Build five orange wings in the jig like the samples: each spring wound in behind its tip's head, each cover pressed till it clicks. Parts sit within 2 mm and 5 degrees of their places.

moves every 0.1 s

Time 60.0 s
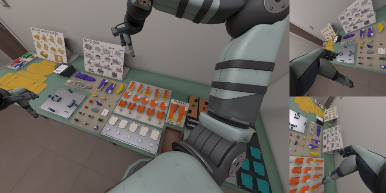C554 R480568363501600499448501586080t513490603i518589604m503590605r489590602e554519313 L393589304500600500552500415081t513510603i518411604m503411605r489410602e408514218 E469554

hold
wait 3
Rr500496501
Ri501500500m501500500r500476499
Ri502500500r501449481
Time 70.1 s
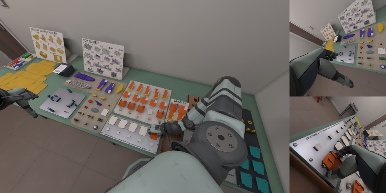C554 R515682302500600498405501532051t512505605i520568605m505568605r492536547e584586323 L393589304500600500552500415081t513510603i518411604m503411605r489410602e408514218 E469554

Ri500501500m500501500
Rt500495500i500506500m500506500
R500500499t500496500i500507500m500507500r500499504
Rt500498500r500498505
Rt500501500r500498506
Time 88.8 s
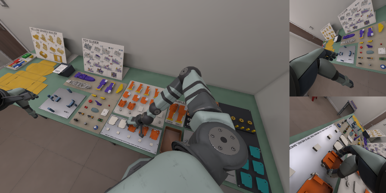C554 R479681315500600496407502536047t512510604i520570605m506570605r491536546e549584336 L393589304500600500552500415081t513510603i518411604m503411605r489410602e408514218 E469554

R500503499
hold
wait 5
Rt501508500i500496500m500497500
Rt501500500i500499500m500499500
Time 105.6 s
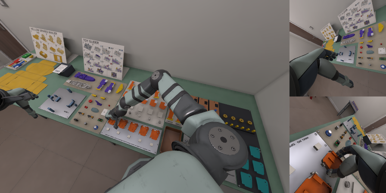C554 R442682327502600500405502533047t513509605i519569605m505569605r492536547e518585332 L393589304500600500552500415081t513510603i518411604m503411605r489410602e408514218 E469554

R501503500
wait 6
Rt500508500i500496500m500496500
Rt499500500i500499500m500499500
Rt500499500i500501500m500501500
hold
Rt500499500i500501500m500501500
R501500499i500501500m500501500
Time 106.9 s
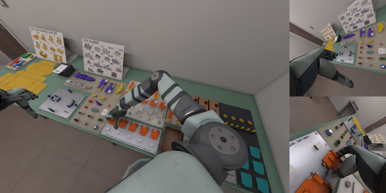C554 R442682327502600500406502533051t513507605i520571605m505571606r492536547e517585332 L393589304500600500552500415081t513510603i518411604m503411605r489410602e408514218 E469554

Rt500495500i500505500m500505500
Ri500505500m500505500r500499504
Rt500497500r500499505
Rr500500506
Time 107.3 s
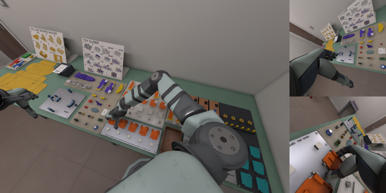C554 R442682327502600500406502533060t513503605i520575606m505576606r492535550e517585332 L393589304500600500552500415081t513510603i518411604m503411605r489410602e408514218 E469554

R501496499t499500500r500499505
R501492499r500499504
R501485500
R501479499
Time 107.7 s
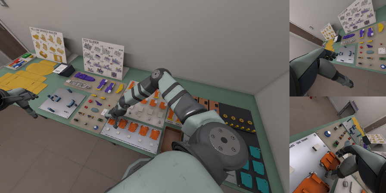C554 R442678327502600500406502533060t512503605i520576606m505576606r492534555e518583332 L393589304500600500552500415081t513510603i518411604m503411605r489410602e408514218 E469554

R501479499
R501485499
R501492499
hold
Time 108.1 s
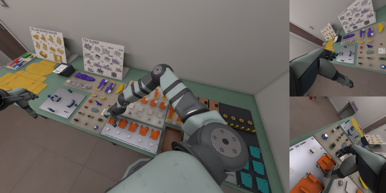C554 R442673327502600500405502533060t512503605i520576606m505576606r492534555e519578333 L393589304500600500552500415081t513510603i518411604m503411605r489410602e408514218 E469554

R500499500
hold
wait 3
Rt500499500i499502500m500495499
Rt500494500i497507500m499481492
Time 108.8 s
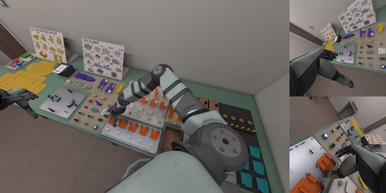C554 R442673327502600500406502533060t512503605i519576606m505575605r492534555e518578333 L393589304500600500552500415081t513510603i518411604m503411605r489410602e408514218 E469554

Rt500490499i495511499m499468477
Rt500488498i494511498m500467465
Rm500479466
Ri498503499m500493480
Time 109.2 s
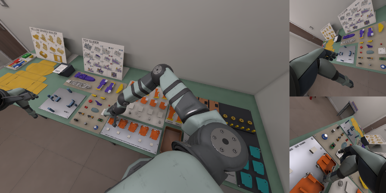C554 R442673327502600500406502533059t512492603i514588604m504538573r492534555e518578333 L393589304500600500552500415081t513510603i518411604m503411605r489410602e408514218 E469554

Ri499501500m501498491
Rm501500496
Rt501501501i500497501
R504500505t501509500i500491501
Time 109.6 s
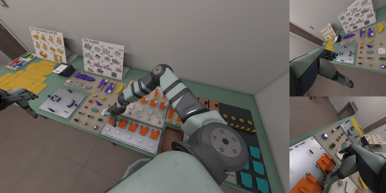C554 R442673327502600500406502533060t512490603i513588604m505537563r492534555e518578333 L393589304500600500552500415081t513510603i518411604m503411605r489410602e408514218 E469554

R507500513500500501500t500513496i500489496
R511500525499500501500t500515490i500488491e516502505
R515501534t500513487i500490487
R518506537499500501500t500510490i500491490
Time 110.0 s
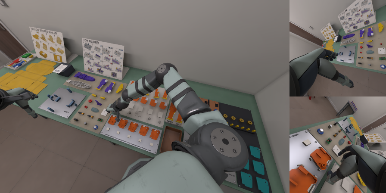C554 R446673336502600499405502533036t513506596i513573597m506537562r492534555e524578335 L393589304500600500552500415081t513510603i518411604m503411605r489410602e408514218 E469554

R517510536t500510495i500491495
R514515528499500501500t501510498i501490498
R509516519t500504499i500500499
R506513511t500505499i500498499m500499499r500500499
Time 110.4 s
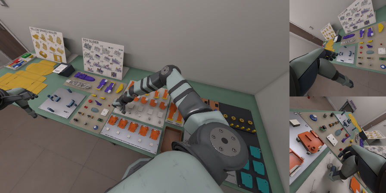C554 R451679349500600498405501533020t514517591i514562592m506537562r492534555e527582335 L393589304500600500552500415081t513510603i518411604m503411605r489410602e408514217 E469554

R503507506t500499500i500498500m500499500r500500501
R501503502t501500500i500495500
Rt501501500i501496500r500500501
Rt500500499i500499500
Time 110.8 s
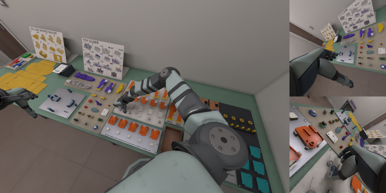C554 R452681351500600498405501533017t514518590i514560591m506536562r492534556e527584335 L393589304500600500552500415081t513510603i518411604m503411605r489410602e408514217 E469554

R501499499t500504499i501496499m500500499r500500499
Rt500500501i500499500m500501500r500500499
Rt500500501
Rt500503500i500497499m500500499r500500499
Rt500501500i500501500m499500500r500500501
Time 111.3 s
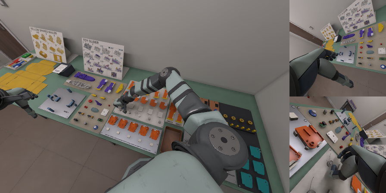C554 R452681350500600498405501533014t514520590i514557591m506537562r492534555e527584335 L393589304500600500552500415081t513510603i518411604m503411605r489410602e408514217 E469554

Rr500500501
Rm500500501
hold
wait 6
R500502499
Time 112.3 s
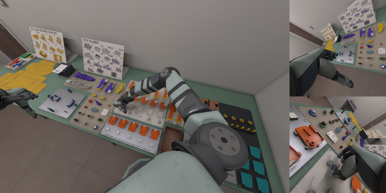C554 R452681351500600498405501533015t514520590i514559591m505537562r492534556e527584335 L393589304500600500552500415081t513510603i518411604m503411605r489410602e408514217 E469554

R500505499
R501509498
R501511499
R501509499500500501500
